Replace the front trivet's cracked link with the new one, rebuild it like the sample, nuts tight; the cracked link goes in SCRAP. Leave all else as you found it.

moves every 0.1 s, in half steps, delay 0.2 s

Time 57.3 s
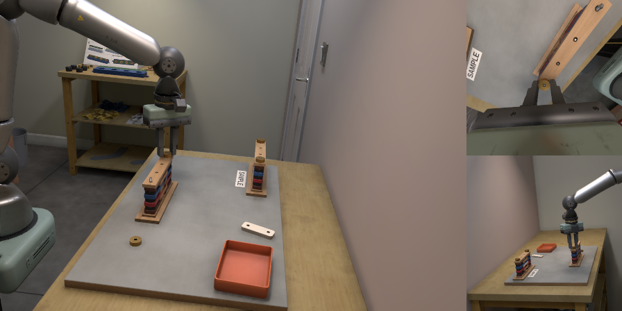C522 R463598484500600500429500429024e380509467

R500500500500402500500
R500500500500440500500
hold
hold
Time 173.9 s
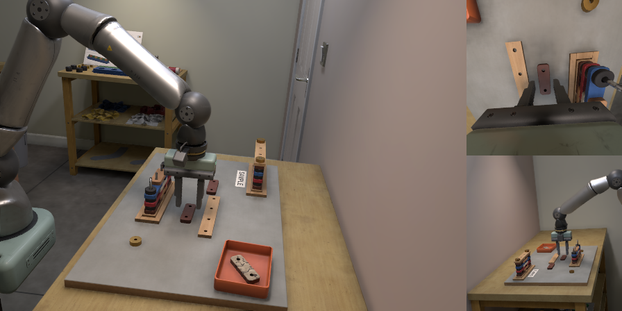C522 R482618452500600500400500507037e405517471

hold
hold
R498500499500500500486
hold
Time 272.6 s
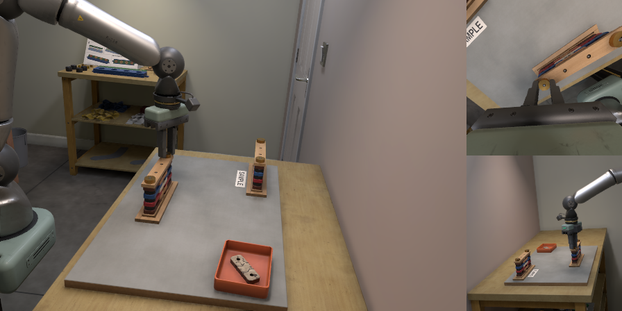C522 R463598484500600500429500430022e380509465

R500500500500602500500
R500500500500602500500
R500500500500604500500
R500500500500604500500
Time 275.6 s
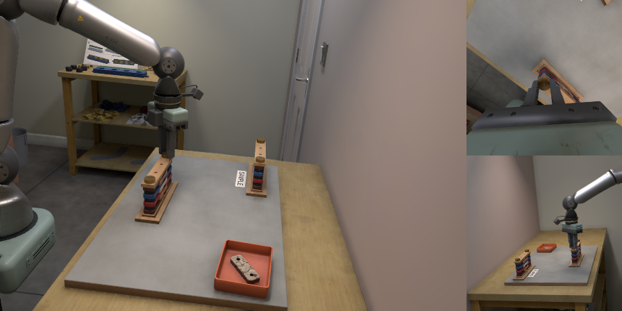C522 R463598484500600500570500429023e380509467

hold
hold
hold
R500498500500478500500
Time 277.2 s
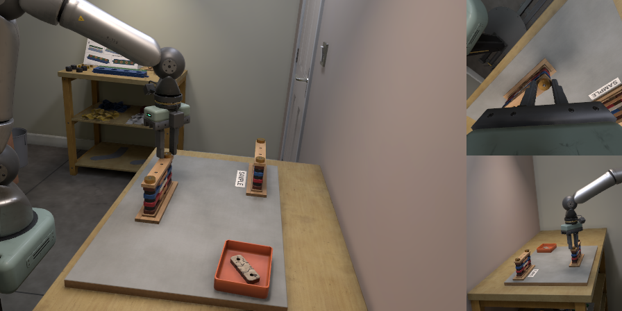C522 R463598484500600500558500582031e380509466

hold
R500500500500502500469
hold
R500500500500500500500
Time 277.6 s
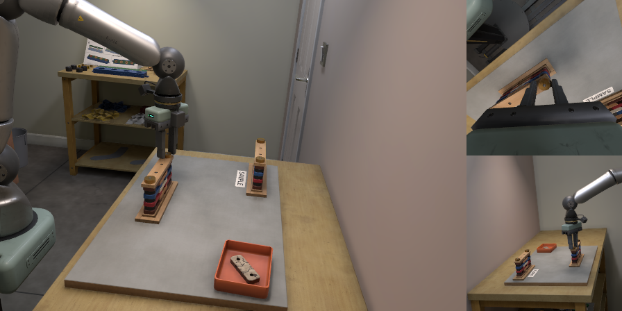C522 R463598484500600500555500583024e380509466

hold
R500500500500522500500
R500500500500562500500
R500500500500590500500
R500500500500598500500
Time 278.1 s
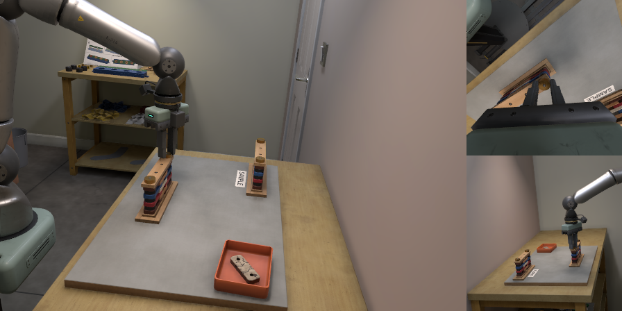C522 R463598484500600500565500576024e380509466

R500500500500578500500
R500500500500542500500
hold
hold
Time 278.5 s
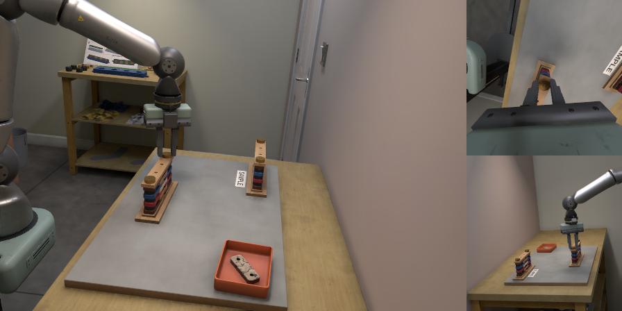C522 R463598484500600500596500527024e380509466

R500500500500550500500
R500500500500588500500
R498500499500564500500
hold
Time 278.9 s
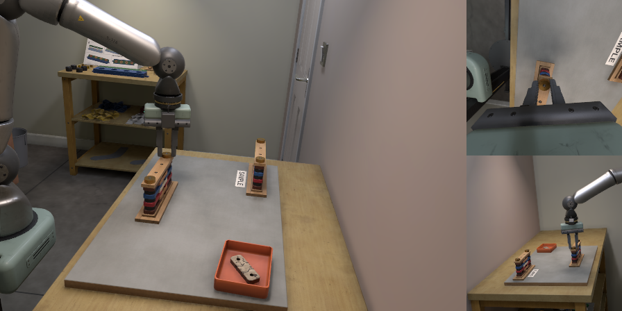C522 R463598484500600500600500501023e380509467

R498500499500504500500
hold
R500502500500502500514
hold
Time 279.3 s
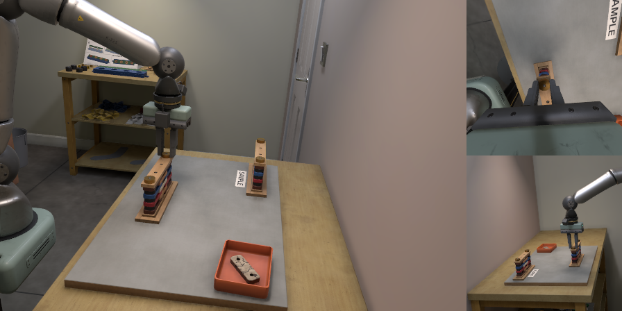C522 R463598484500600500599500483022e380509466

R500500500
hold
R500496500
R500480500
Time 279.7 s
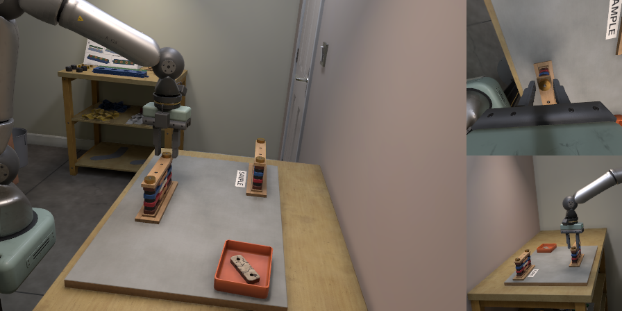C522 R463599484500600500598500482036e380509466

R498460499500500500509
R485444500
R472436503500500500509
R472442505
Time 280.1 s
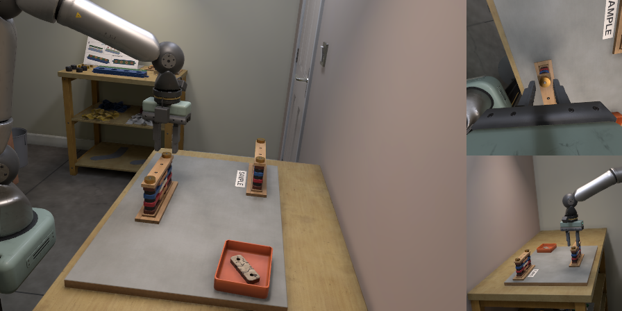C522 R463592483500600500598500482045e376508464

R479458503
R488478501
hold
hold
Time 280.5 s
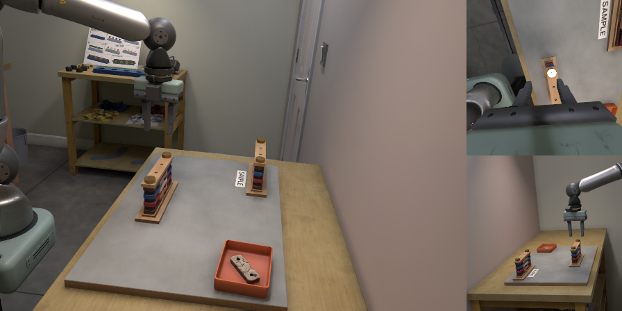C522 R457581484501600500598499482051e371508459

hold
hold
hold
hold
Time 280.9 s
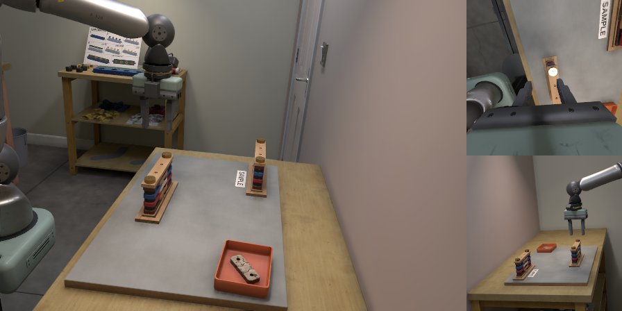C522 R457581484500600500598500482051e371508459

hold
hold
hold
hold
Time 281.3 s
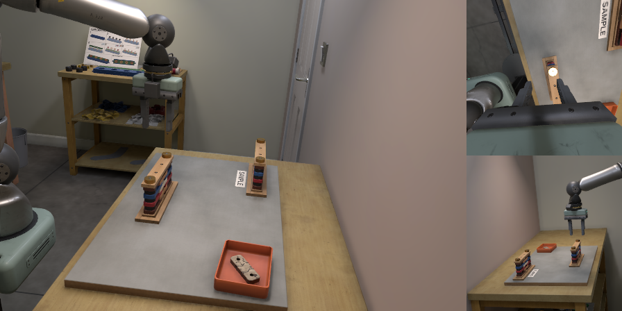C522 R457581484500600500598500482051e371508459

done
